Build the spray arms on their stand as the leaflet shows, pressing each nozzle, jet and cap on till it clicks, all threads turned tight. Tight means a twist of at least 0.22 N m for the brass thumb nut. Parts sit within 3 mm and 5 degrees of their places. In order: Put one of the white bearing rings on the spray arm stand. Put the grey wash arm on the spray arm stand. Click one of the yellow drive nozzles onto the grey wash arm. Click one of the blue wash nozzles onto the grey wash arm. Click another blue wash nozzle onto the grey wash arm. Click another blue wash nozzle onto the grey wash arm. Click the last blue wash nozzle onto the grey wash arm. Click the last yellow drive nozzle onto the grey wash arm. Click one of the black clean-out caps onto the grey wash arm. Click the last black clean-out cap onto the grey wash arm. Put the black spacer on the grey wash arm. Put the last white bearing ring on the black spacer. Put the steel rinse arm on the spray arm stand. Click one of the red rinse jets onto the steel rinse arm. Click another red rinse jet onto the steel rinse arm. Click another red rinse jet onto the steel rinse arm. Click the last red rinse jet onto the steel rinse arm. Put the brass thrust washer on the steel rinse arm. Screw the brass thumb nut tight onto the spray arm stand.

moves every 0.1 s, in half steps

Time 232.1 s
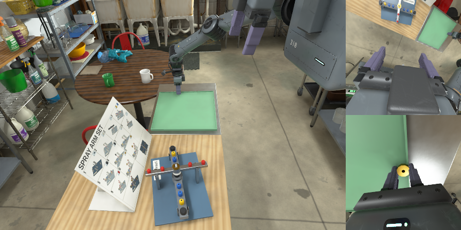C539 R496702562500600500500500600031e545589523 L543558396483598511487487598094e579483315

R502480496
R501460489
R498454478500494500500
R498464456499486498500
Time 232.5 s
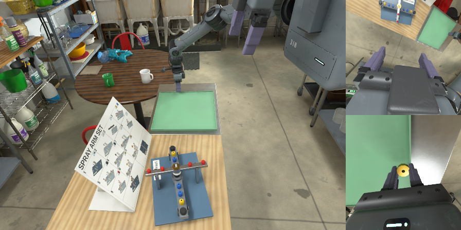C539 R496695558500600500497500600031e549581532 L543558396483598511487487598094e579483315

R498476428499476498500
R498480416500468500500
R498482406498464501500
R497480398497464500500
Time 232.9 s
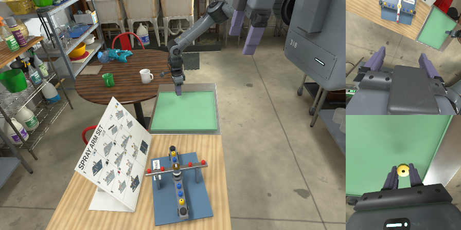C539 R495691539500600499473500596031e553574537 L543558396483598511487487598094e579483315

R496480397499464498500
R496480397500464500500
R497480396500466500500e481486489
R499480397499466498500
